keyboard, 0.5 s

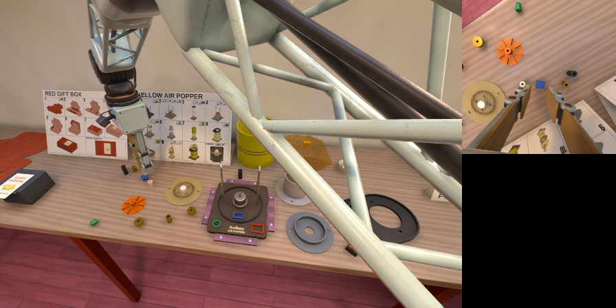R -328 484 563, -3 100 -4, -66 1 76, 40. Base. Camera 545, -2 62 78, 100 3 0

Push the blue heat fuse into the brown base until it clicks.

> f2
